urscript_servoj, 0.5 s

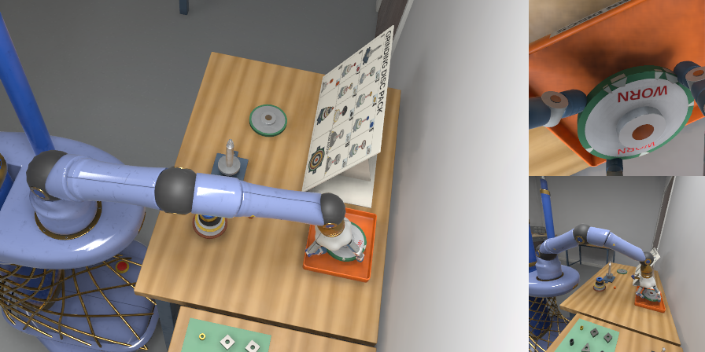R joints 13 60 33 59 -23 53 -25, 724 72 46, 22 18 -96, 75 60 29, 95, tips 0 -35 134, 57 29 151, -60 31 150. Torso joints 526. Base. Camera 559 -595 1402, -3 52 -86, 98 19 8
servoj([0.2234, 1.0502, 0.5775, 1.0306, -0.4034, 0.9271, -0.4331])
rq_move(84)
set_thumb([0.000, -0.035, 0.134])
set_index([0.057, 0.029, 0.151])
set_middle([-0.060, 0.031, 0.150])
set_torso([0.526])
set_base([0.000, 0.000, 0.0000])

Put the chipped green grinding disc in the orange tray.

servoj([0.2217, 1.0868, 0.5617, 1.0539, -0.4114, 0.8646, -0.4326])
rq_move(111)
set_thumb([0.000, -0.030, 0.133])
set_index([0.035, 0.022, 0.152])
set_middle([-0.037, 0.023, 0.152])
